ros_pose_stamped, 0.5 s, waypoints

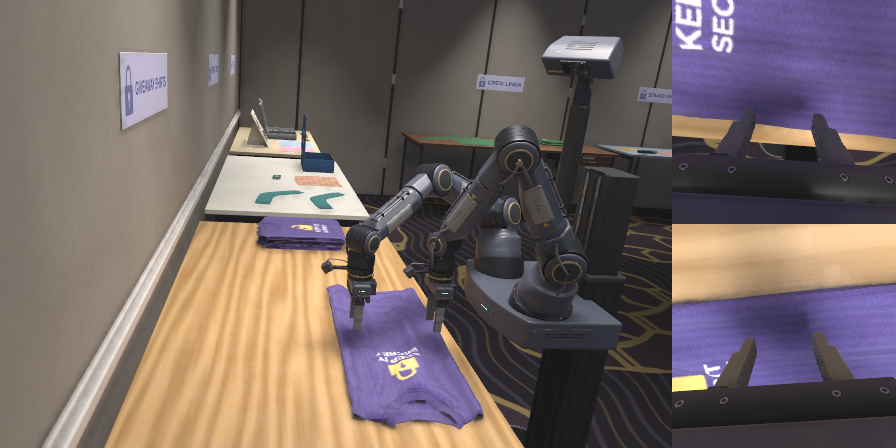R 559 125 67, 0 -1 -100, -1 -100 1, 59. L 346 131 68, 0 0 -100, 0 -100 0, 59. Base. Camera 813 1445 718, -13 -95 -28, -99 11 8
right_pose: {position: {x: 0.5589, y: 0.1252, z: 0.0670}, orientation: {x: 1.000, y: -0.006, z: -0.001, w: 0.004}}
right_gripper: {position: 0.0589}
left_pose: {position: {x: 0.3463, y: 0.1308, z: 0.0680}, orientation: {x: -1.000, y: -0.002, z: 0.000, w: 0.002}}
left_gripper: {position: 0.0591}
base: {forward: 0.0000, left: 0.0000, turn_left: 0.000}

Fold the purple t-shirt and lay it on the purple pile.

right_pose: {position: {x: 0.5669, y: 0.1277, z: 0.0187}, orientation: {x: 1.000, y: -0.010, z: 0.002, w: 0.003}}
left_pose: {position: {x: 0.3521, y: 0.1316, z: 0.0214}, orientation: {x: -1.000, y: 0.013, z: 0.001, w: -0.002}}
